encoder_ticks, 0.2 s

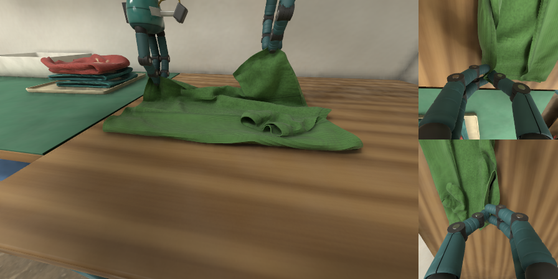R joints 117 59 -77 99 101 -91 75, 510 -122 131, -1 0 -100, 99 -15 -1, 0, tips 0 -5 146, 12 2 145, -12 5 147. L joints 102 51 -67 88 -91 94 -129, 549 127 61, -4 1 -100, -99 14 4, 0, tips 0 7 146, 12 -5 147, -12 -5 146. Torso joints 394. Base. Head 0 36. Camera 185 0 136, 81 0 -58, 0 -100 0
3378,2717,1173,3172,3203,1018,2899,0,0,-5,146,12,2,145,-12,5,147,3213,2631,1291,3049,1016,3122,578,0,0,7,146,12,-5,147,-12,-5,146,394,0,0,2048,2049,2453

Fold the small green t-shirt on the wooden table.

3381,2721,1175,3178,3201,1017,2901,0,0,24,128,12,-17,135,-12,-17,135,3215,2636,1293,3056,1015,3121,582,0,0,-21,128,12,16,135,-12,16,135,394,0,0,2048,2050,2452
